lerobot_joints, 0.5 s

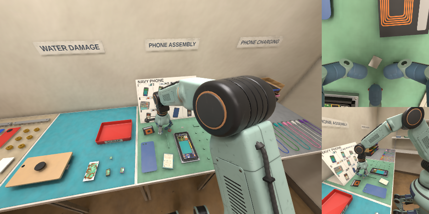R joints -14 24 92 -4 54 40, 491 116 24, 0 -2 -100, 91 -41 0, 25, tips 0 -20 133, 18 10 133, -18 10 133. Torso joints 169. Base. Camera 64 196 576, 76 -12 -64, -16 -99 0
{"j1.pos": -13.5, "j2.pos": 23.7, "j3.pos": 92.0, "j4.pos": -4.3, "j5.pos": 54.1, "j6.pos": 39.9, "grip.pos": 17, "thumb_x.pos": 0.0, "thumb_y.pos": -20.3, "thumb_z.pos": 133.0, "index_x.pos": 17.6, "index_y.pos": 10.3, "index_z.pos": 132.8, "middle_x.pos": -17.8, "middle_y.pos": 10.2, "middle_z.pos": 132.9, "t1.pos": 169.2, "forward.pos": 0.0, "left.pos": 0.0, "turn_left.pos": 0.0}

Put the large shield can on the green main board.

{"j1.pos": -13.7, "j2.pos": 24.2, "j3.pos": 91.9, "j4.pos": -3.6, "j5.pos": 53.2, "j6.pos": 37.0, "grip.pos": 18, "thumb_x.pos": 0.0, "thumb_y.pos": -20.3, "thumb_z.pos": 133.0, "index_x.pos": 17.6, "index_y.pos": 10.5, "index_z.pos": 132.7, "middle_x.pos": -18.1, "middle_y.pos": 10.7, "middle_z.pos": 132.8, "t1.pos": 169.2, "forward.pos": -0.2, "left.pos": -0.2, "turn_left.pos": 0.0}
